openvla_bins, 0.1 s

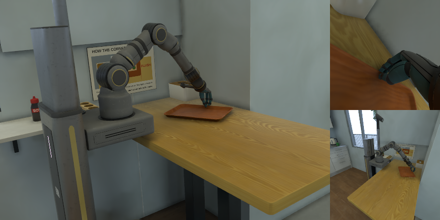R 216 -27 1725, 11 94 31, 69 -30 66, 1, tips 10 32 103, 18 44 104, 4 48 106. Base. Camera 414, -6 -96 -26

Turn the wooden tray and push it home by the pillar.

143 126 130 128 138 132 0 128 128 128 128 128 128 128 128 128 128 128 128
